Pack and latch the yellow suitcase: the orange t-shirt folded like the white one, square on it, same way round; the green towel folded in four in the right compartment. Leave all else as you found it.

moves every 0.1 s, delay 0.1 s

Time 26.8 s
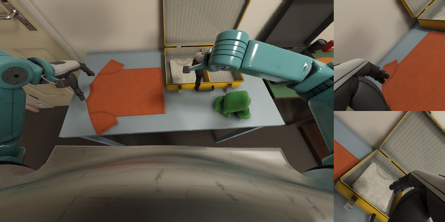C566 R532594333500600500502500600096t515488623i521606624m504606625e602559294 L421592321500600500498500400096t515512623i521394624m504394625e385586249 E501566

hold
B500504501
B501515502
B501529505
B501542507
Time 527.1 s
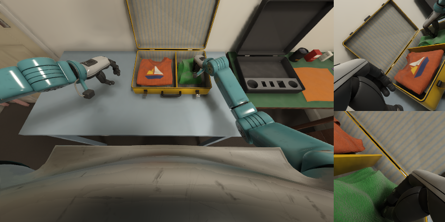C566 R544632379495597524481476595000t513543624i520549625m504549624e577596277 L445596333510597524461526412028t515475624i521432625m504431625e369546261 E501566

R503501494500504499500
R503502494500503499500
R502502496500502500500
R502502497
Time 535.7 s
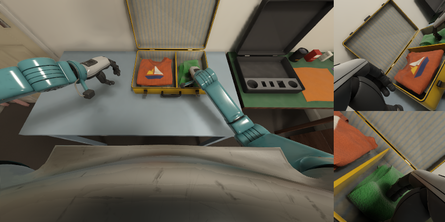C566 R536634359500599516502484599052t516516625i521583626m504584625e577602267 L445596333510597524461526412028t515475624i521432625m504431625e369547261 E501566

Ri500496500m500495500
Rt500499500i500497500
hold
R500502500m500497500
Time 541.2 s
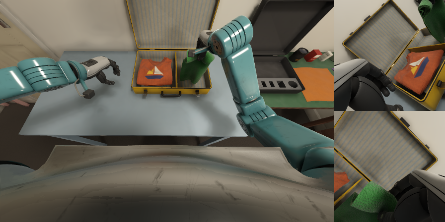C566 R536587355500597523501477597014t516534623i521563625m505563625e577592282 L445596333510597524461526412028t515475624i521432625m504431625e369547261 E501566

R501484484503500500500
R500485483503500500500
R500488481503500500500
R500492479503500499500m500495499
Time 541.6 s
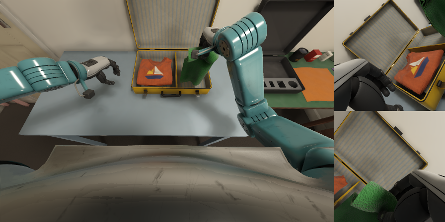C566 R537580349500596527501473596014t516534623i521563625m505563625e578592282 L445596333510597524461526412028t515475624i521432625m504431625e369547261 E501566

R500496478503500499500
R499498478503500500500
R499500479503500500500
R499500482502500500500i500492498
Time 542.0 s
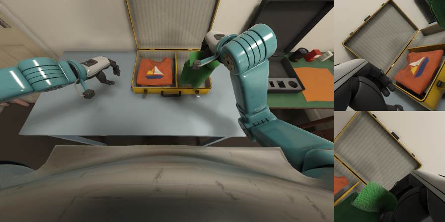C566 R536578340500595532501468595014t516534623i521563625m505562626e579594279 L445596333510597524461526412028t515475624i521432625m504431625e369547261 E501566

R500500486502500500500
R500500491
R500500495i500491497
hold
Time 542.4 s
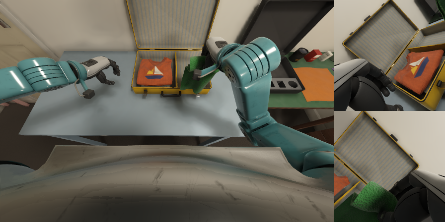C566 R536578335500594534501466594014t516534623i521563625m505562626e580596276 L445596333510597524461526412028t515475624i521432625m504431625e369547261 E501566

hold
hold
Rt500510497
hold
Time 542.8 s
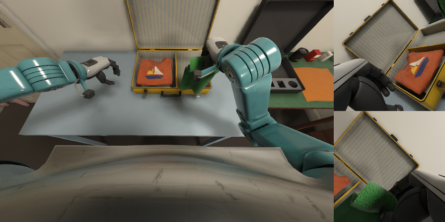C566 R536578334500594534501466594013t516534623i521562625m505562626e579596276 L445596333510597524461526412028t515475624i521432625m504431625e369547261 E501566

hold
hold
hold
hold
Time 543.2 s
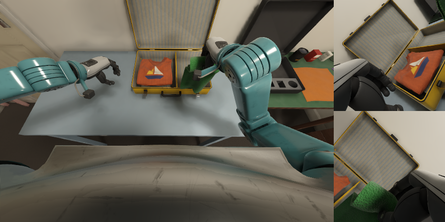C566 R536578334500594534501466594013t516534623i521562625m505562626e579596276 L445596333510597524461526412028t515475624i521432625m504431625e369547261 E501566

hold
hold
hold
hold
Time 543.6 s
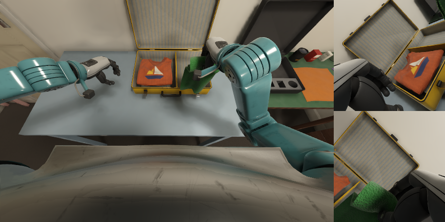C566 R536578334500594534501466594013t516534623i521562625m505562626e579596276 L445596333510597524461526412028t515475624i521432625m504431625e369547261 E501566

hold
R500501498
R500501497
R500502494498500500500
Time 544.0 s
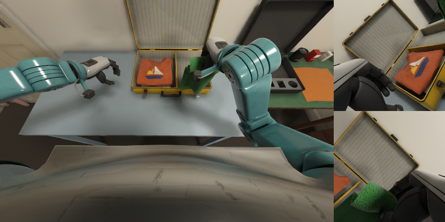C566 R536578334500594534501466594013t516534623i521562625m505562626e580596276 L445596333510597524461526412028t515475624i521432625m504431625e369547261 E501566

R500503493497500500500
R500504492497500500500
R500506491497500500500e502501498
R499508492496500500500e503501497
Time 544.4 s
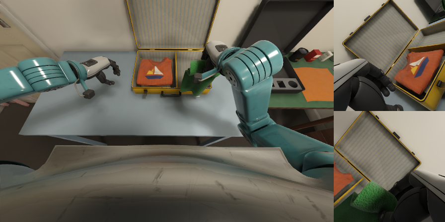C566 R536580331500595530501470595013t516534623i521562625m505562626e579597275 L445596333510597524461526412028t515475624i521432625m504431625e369546261 E501566

R500510495496500500500e502502495
R500511497497500500500
R500512498498500500500
R500511499
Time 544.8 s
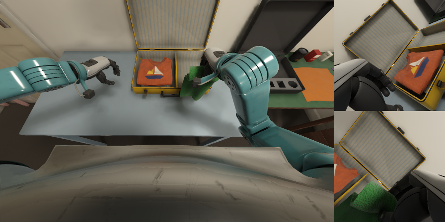C566 R536584329500597526501474597013t516534623i521562625m505562625e580598273 L445596333510597524461526412028t515475624i521432625m504431625e369547261 E501566

R500509499499500500500
R500507499
R499505500
R500503503499500500500
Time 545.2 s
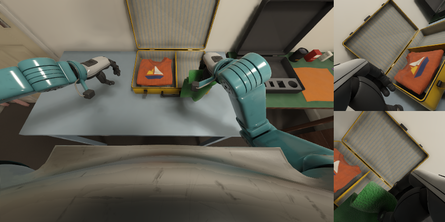C566 R536588328500597525502475597013t516533623i521562625m505562625e581599270 L445596333510597524461526412028t515475624i521432625m504431625e369547261 E501566

R500502506
R500503510499500500500
R500504513498500500500
R500505516498500500500
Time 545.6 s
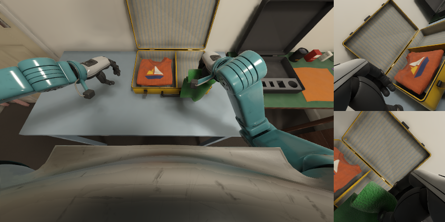C566 R536589331501597523502477597013t516533623i521562625m505562625e581599271 L445596333510597524461526412028t515475624i521432625m504431625e369547261 E501566

R500506518498499500500
R501507519498500500500
R501507519498500501500
R500507519498500501500
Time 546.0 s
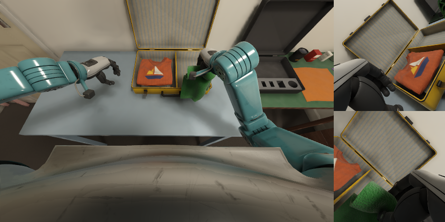C566 R536592339500598519502481598014t516533624i521562625m505562625e580598273 L445596333510597524461526412028t515475624i521432625m504431625e369547261 E501566

R500508518498500500500
R500508518497500500500
R500508518497500500500
R500508518498500500500
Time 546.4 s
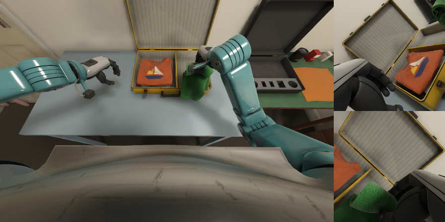C566 R536595346500599515502485599014t516533624i521561625m505562625e579597275 L445596333510597524461526412028t515475624i521432625m504431625e369547261 E501566

R500509518498500500500
R501509518498500500500
R501510518498500500500
R501510517498500500500
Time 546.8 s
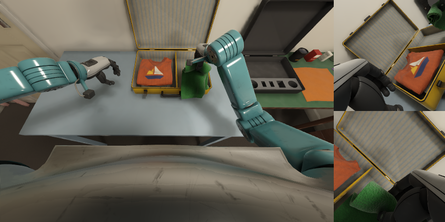C566 R537599354500599512502488599014t516533624i521561625m505562625e577595278 L445596333510597524461526412028t515475624i521432625m504431625e369547261 E501566

R500509517498500500500
R500509517497500500500
R500510518
R501510518498499500500
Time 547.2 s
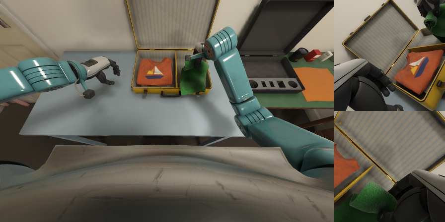C566 R537603361500600508502492600013t516533624i521561625m505561625e575593281 L445596333510597524461526412028t515475624i521432625m504431625e369547261 E501566

R501511516
R500510516
R500511516499500500500
R500511516499499500500e499494508
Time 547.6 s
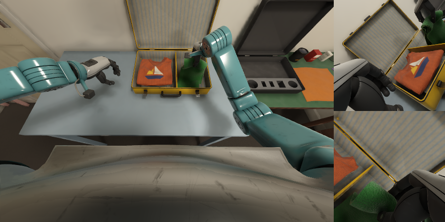C566 R537608368500600506501494600013t516533624i521561625m505561625e574591284 L445596333510597524461526412028t515475624i521432625m504431625e369547261 E501566

R500512516e504491509
R501512516e505490509
R501511516499500501500e501490509
R500512516499499501500
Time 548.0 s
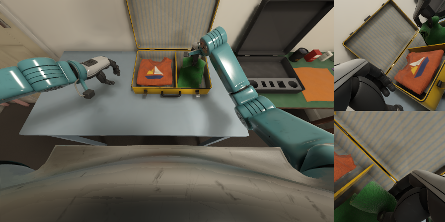C566 R537614375500600505500495600013t516533624i521561625m505561625e574587289 L445596333510597524461526412028t515475624i521432625m504431625e369547261 E501566

R500512516499499500500
R500512515
R500512515500499500500
R500513515501499500500
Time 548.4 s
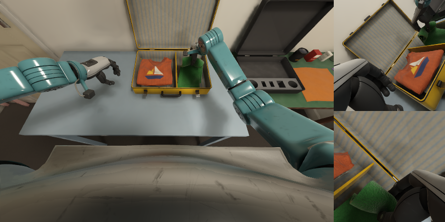C566 R537618381500600504499496600013t516533624i521561625m505561625e572585291 L445596333510597524461526412028t515475624i521432625m504431625e369547261 E501566

R500512514502499500500
R501512513502499500500
R500510511502499500500
R500508508
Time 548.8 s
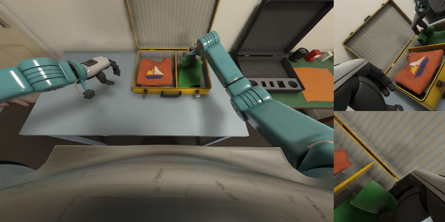C566 R538623387500600506497494600013t516533624i521561625m505561625e569583294 L445596333510597524461526412028t515475624i521432625m504431625e369547261 E501566

R500505506
R500503503501500500500
R500501501
hold
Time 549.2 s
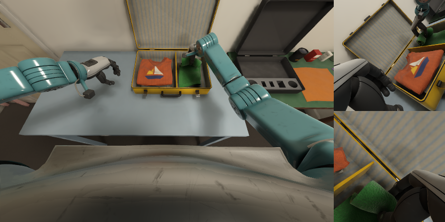C566 R537625389500600507497493600013t516533624i521561625m505561625e567582294 L445596333510597524461526412028t515475624i521432625m504431625e369547261 E501566

hold
hold
R500501501
R500501502501499500500
R499502503
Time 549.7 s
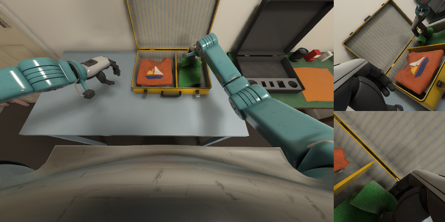C566 R538625389500600507497493600013t516533624i521561625m505561625e567582295 L445596333510597524461526412028t515475624i521432625m504431625e369547261 E501566

R500503504501499500500
R500504505502500500500
R500504506503500500500
R499505505502499500500
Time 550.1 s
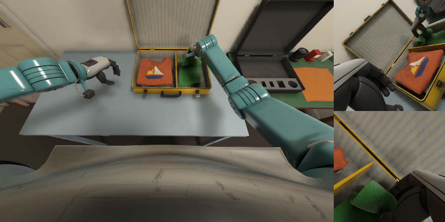C566 R537627391500599510496490599013t516533624i521561625m505561625e566581295 L445596333510597524461526412028t515475624i521432625m504431625e369547261 E501566

R499504506502499500500
R500504505502499501500
R500503505502500501500m500496498
R501503503502500500500
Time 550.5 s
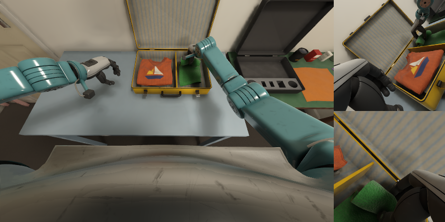C566 R537628393499599513495487599013t516533624i521561625m505561625e565581296 L445596333510597524461526412028t515475624i521432625m504431625e369547261 E501566

R500502502
R500502501
hold
hold
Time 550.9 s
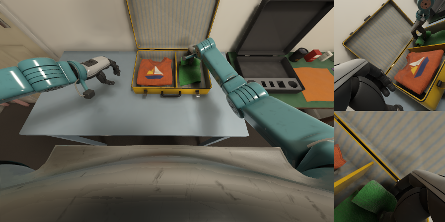C566 R537629394499599514495486599013t516533624i521561625m505561625e565581296 L445596333510597524461526412028t515475624i521432625m504431625e369547261 E501566

hold
Rt500508498i500495499m500498499
Rt499495500i500506500m500508500
R500499500t499481501i500518500m500515500
R500499499501500500500t499477501i500521500m500519500
Rt500480500i500516500m500516500
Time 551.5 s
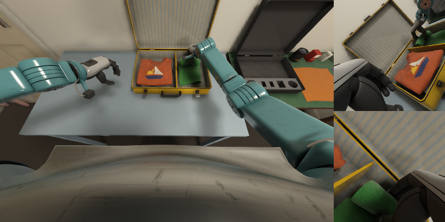C566 R537629394499599514495486599036t515522624i521574625m504573625e565581296 L445596333510597524461526412028t515475624i521432625m504431625e369547261 E501566

Rt500491500i500507500m500509500
R500499500m500503500
hold
R500499500
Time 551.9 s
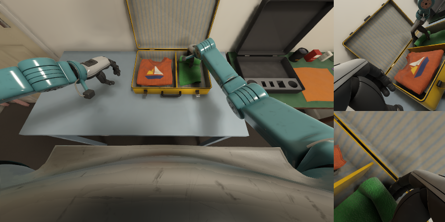C566 R537629394499599515495485599061t515509625i521585625m504584625e565581295 L445596333510597524461526412028t515475624i521432625m504431625e369547261 E501566

R500499500
R500499500501500500500
R500499499
hold
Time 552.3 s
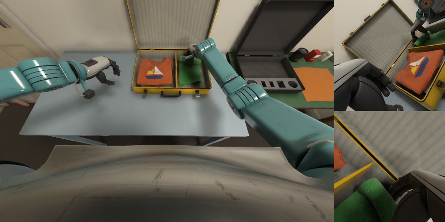C566 R537628394499599515495485599061t515509625i521585625m504584625e565581295 L445596333510597524461526412028t515475624i521432625m504431625e369547261 E501566

R501499500
hold
hold
hold
R499499500502500500500
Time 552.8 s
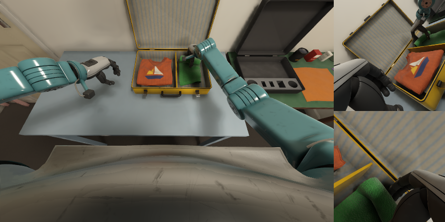C566 R537628394499599515495485599061t515509625i521585625m504584625e566582295 L445596333510597524461526412028t515475624i521432625m504431625e369547261 E501566

R499498500503499500500
R500496500505499501500
R501495501506499501500
R501494502508499501500
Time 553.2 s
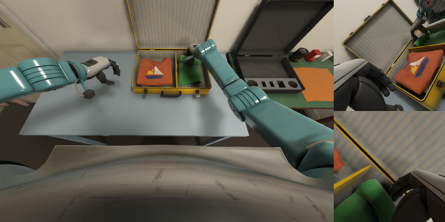C566 R537627394499598521494479598061t515509625i521585625m504584625e567583294 L445596333510597524461526412028t515475624i521432625m504431625e369547261 E501566

R500493504508499500500
R500493505508499500500
R500492507508499501500
R501494508507499501500
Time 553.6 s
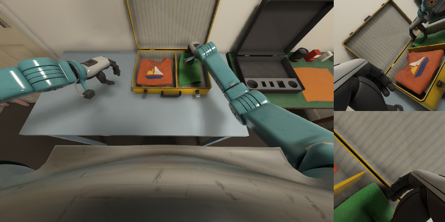C566 R537624396498595532493468595061t515509625i521585625m504584625e569585291 L445596333510597524461526412028t515475624i521432625m504431625e369547261 E501566

R501494508505499500500
R501493507505500500500
R500491505504500501500
R500490503
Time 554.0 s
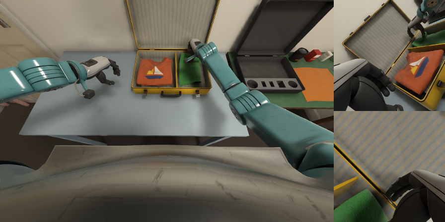C566 R538621400497592539493461592061t515509625i521585625m504584625e569585291 L445596333510597524461526412028t515475624i521432625m504431625e369547261 E501566

R500488502501500500500
R500489501
R500491501
R500493501
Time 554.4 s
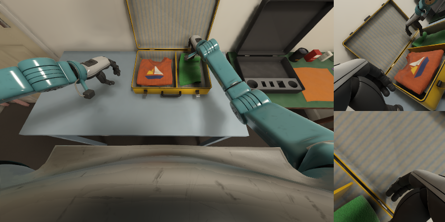C566 R538616401497591540493459591061t515509625i521585625m504584625e569585292 L445596333510597524461526412028t515475624i521432625m504431625e369547261 E501566

R500495500
hold
hold
hold
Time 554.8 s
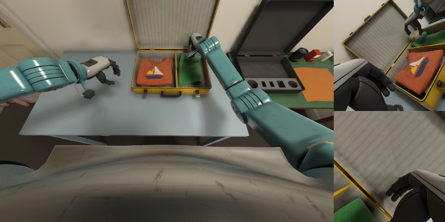C566 R538615401497591540493459591061t515509625i521585625m504584625e570584292 L445596333510597524461526412028t515475624i521432625m504431625e369547261 E501566

R501500499t500505500i500495500m500495500
R502500498
R503501496500499500500t500505500i500495500m500495500
R504501495t500504500i500495500m500495500
R505501494t500504500i500495500m500495500
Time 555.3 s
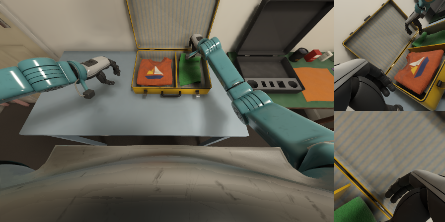C566 R539615399496591540492459591050t515514625i521579625m504579625e571585291 L445596333510597524461526412028t515475624i521432625m504431625e369547261 E501566

R505501493t500504500i500495500m500495500
R506503492t500504500i500495500m500495500
R506503492500499500500t500504500i500495500m500495500
R505504492t500505500i500495500m500495500
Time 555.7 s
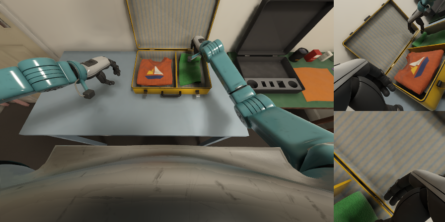C566 R541615396496591540492459591039t515519625i521573625m504572625e574587289 L445596333510597524461526412028t515475624i521432625m504431625e369547261 E501566

R504504493t500505500i500495500m500495500
R504505493t500505500i500495500m500495500
R504506494t500505500i500494500m500495500
R503506495t500505500i500494500m500495500
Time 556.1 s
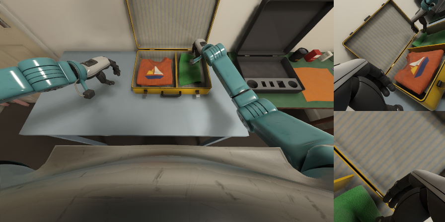C566 R543617393496591540491459591027t515524625i521566626m505566625e576589286 L445596333510597524461526412028t515475624i521432625m504431625e369547261 E501566

R502507495t500506500i500494500m500495500
R501508496t500506500i500494500m500495500
R501507497t500506500i500494500m500495500
R501506498t499506500i500494500m500495500
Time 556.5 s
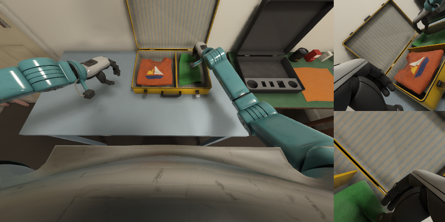C566 R543620392496591540491459591013t516531625i521559626m505560625e577591284 L445596333510597524461526412028t515475624i521432625m504431625e369547261 E501566

R501504499t499506500i500494500m500495500
R500503500t500506500i500494500m500495500
R500503501t500506500m500495500
R500505502t500505499m500498499
